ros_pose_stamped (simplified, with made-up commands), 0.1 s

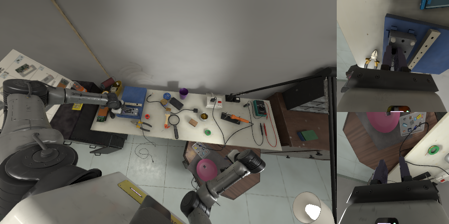R 384 -277 169, 0 0 -100, 34 94 0, 30. L 300 497 80, 0 0 -100, 90 43 0, 11. Base. Head 32 68. Camera 208 30 867, 32 20 -93, 53 -85 0
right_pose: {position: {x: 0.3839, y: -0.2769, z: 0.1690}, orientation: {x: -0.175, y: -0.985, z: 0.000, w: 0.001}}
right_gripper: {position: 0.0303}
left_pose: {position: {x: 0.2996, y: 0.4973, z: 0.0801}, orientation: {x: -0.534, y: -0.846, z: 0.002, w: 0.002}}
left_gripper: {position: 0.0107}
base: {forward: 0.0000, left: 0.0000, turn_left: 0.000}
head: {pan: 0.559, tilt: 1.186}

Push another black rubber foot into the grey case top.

right_pose: {position: {x: 0.3839, y: -0.2765, z: 0.1686}, orientation: {x: -0.175, y: -0.985, z: 0.000, w: 0.001}}
left_pose: {position: {x: 0.2999, y: 0.4976, z: 0.0772}, orientation: {x: -0.533, y: -0.846, z: 0.001, w: 0.000}}
left_gripper: {position: 0.0000}
head: {pan: 0.556, tilt: 1.185}
